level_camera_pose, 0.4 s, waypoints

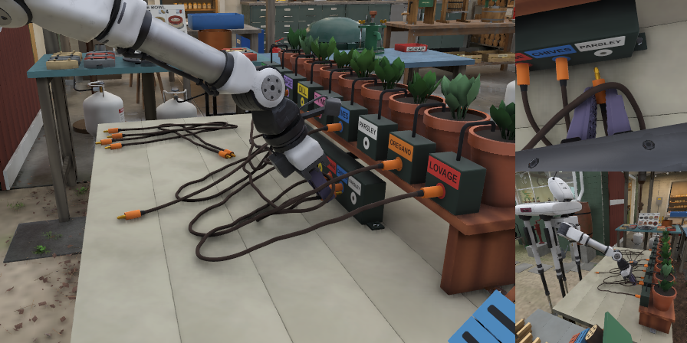R 113 338 782, 51 84 18, 34 0 -94, 12. Base. Camera 388, 0 36 93, 100 0 0
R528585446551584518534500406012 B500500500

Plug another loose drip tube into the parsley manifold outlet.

R530586445552584514526500403000
